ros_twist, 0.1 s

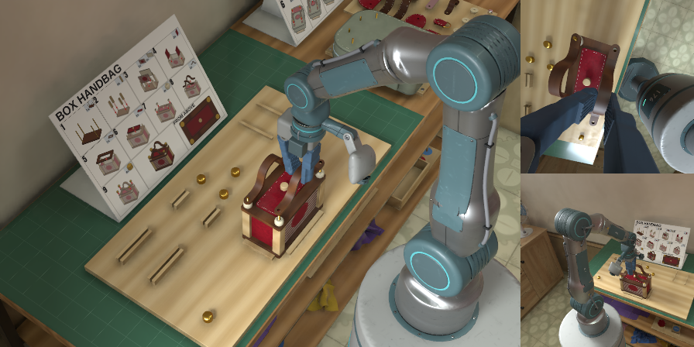R 378 -3 219, 1 0 -100, -99 -16 -1, 17. Camera -260 774 1404, 45 -46 -76, -71 -70 0

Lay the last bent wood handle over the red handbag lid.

twist: {linear: {x: -0.004, y: 0.000, z: -0.031}, angular: {x: -0.12, y: 0.13, z: 0.00}}
gripper: {position: 0.000}
